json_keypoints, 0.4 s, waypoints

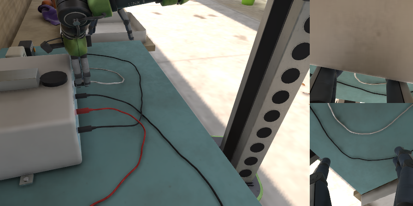R 532 40 137, 3 2 -100, 98 -17 2, 126, tips 0 -75 146, 12 74 147, -12 74 147. L 586 261 64, -1 2 -100, 45 -89 -2, 12, tips 0 15 144, 12 -14 146, -12 -15 147. Base. Camera 378 843 412, -2 -81 -58, -100 -2 6
{"right": {"points": [528.3, 37.7, 256.7, 459.8, 52.7, 134.9, 603.7, 27.5, 138.5], "thumb": [0.0, -74.9, 145.6], "index": [11.5, 73.6, 146.7], "middle": [-11.5, 73.6, 146.7]}, "left": {"points": [588.1, 258.6, 184.1, 593.7, 246.6, 63.8, 579.2, 275.4, 64.5], "thumb": [0.0, 14.6, 144.3], "index": [11.5, -14.0, 146.5], "middle": [-11.5, -15.5, 146.6]}, "base": [0.0, 0.0, 0.000]}

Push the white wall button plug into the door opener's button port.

{"right": {"points": [528.0, 37.0, 256.9, 459.6, 52.2, 135.1, 603.4, 27.0, 138.8]}, "left": {"points": [586.3, 258.6, 188.1, 598.6, 232.8, 67.4, 570.3, 289.2, 68.9], "thumb": [0.0, 34.1, 145.2], "index": [11.5, -32.7, 146.3], "middle": [-11.5, -32.6, 146.5]}, "base": [0.5, 0.3, 0.000]}
